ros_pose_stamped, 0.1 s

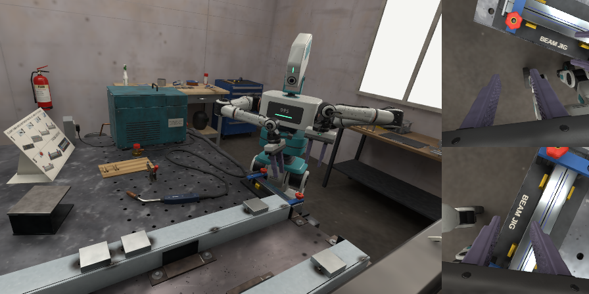R 370 94 124, -2 31 -95, 98 -20 -9, 48. L 359 241 229, 0 1 -100, -1 -100 -1, 48. Base. Camera 1529 366 719, -81 -44 -39, -51 85 10
right_pose: {position: {x: 0.3702, y: 0.0941, z: 0.1238}, orientation: {x: -0.771, y: -0.617, z: -0.092, w: 0.129}}
right_gripper: {position: 0.0484}
left_pose: {position: {x: 0.3593, y: 0.2405, z: 0.2294}, orientation: {x: -1.000, y: 0.003, z: -0.001, w: 0.004}}
left_gripper: {position: 0.0479}
base: {forward: 0.0000, left: 0.0000, turn_left: 0.000}

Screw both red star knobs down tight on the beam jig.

right_pose: {position: {x: 0.3636, y: 0.0800, z: 0.1250}, orientation: {x: -0.679, y: -0.722, z: -0.092, w: 0.098}}
left_pose: {position: {x: 0.3592, y: 0.2405, z: 0.2294}, orientation: {x: -1.000, y: 0.003, z: -0.001, w: 0.003}}
